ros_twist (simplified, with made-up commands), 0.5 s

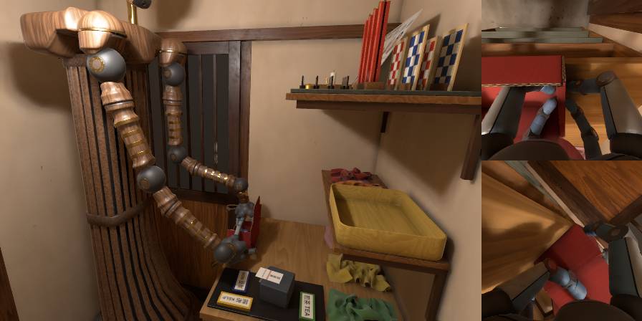R 523 35 851, 0 88 -48, 0 48 88, 82, tips 0 38 117, 71 -1 181, 0 140 160, -75 1 183. L 532 247 834, 21 1 -98, -70 70 -15, 34, tips 0 28 170, 27 -2 168, 2 -26 169, -22 -2 170. Base. Camera 814 -1073 1624, -25 93 -26, 97 26 2

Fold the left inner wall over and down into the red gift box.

right_twist: {linear: {x: 0.000, y: -0.001, z: 0.000}, angular: {x: 0.00, y: 0.00, z: 0.00}}
right_gripper: {position: 0.083}
right_thumb: {thumb_x: 0.000, thumb_y: 0.000, thumb_z: 0.000}
right_index: {index_x: 0.000, index_y: 0.000, index_z: 0.000}
right_middle: {middle_x: 0.000, middle_y: 0.000, middle_z: 0.000}
right_ring: {ring_x: 0.000, ring_y: 0.000, ring_z: 0.000}
left_twist: {linear: {x: -0.001, y: -0.001, z: 0.000}, angular: {x: 0.00, y: 0.00, z: 0.00}}
left_gripper: {position: 0.074}
left_thumb: {thumb_x: 0.000, thumb_y: 0.048, thumb_z: 0.016}
left_index: {index_x: 0.016, index_y: 0.000, index_z: -0.002}
left_middle: {middle_x: 0.000, middle_y: -0.013, middle_z: -0.002}
left_ring: {ring_x: -0.026, ring_y: 0.009, ring_z: 0.010}
cmd_vel: {linear: {x: 0.000, y: 0.000}, angular: {z: 0.000}}
